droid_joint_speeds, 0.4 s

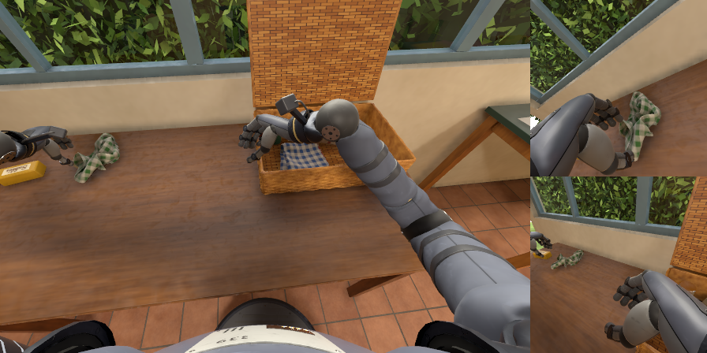R joints 46 23 -40 118 55 -73 55, 481 44 241, -17 62 -77, 93 36 9, 36, tips 15 22 124, 21 73 125, 4 72 125, -12 73 121, -28 75 109. L joints 77 88 -87 95 47 -41 57, 549 589 160, 23 11 -97, -87 -43 -26, 48, tips 15 -15 124, 21 -78 125, 4 -78 125, -12 -79 122, -28 -80 109. Torso joints 687. Base. Head 0 52. Camera 125 0 592, 62 0 -79, 0 -100 0

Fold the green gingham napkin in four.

[-0.02, 0.01, 0.00, 0.00, -0.01, 0.01, -0.01, 0.63, 0.000, 0.000, 0.000, 0.000, 0.000, 0.000, 0.000, 0.000, 0.000, 0.000, 0.000, 0.000, 0.000, 0.000, 0.000, 0.13, -0.21, -0.24, -0.41, 0.03, 0.18, 0.00, 0.54, 0.000, 0.003, 0.000, 0.000, 0.000, 0.000, 0.000, 0.003, 0.000, 0.000, 0.000, 0.000, 0.000, 0.000, 0.000, 0.008, 0.000, 0.000, 0.000, 0.00, 0.00]
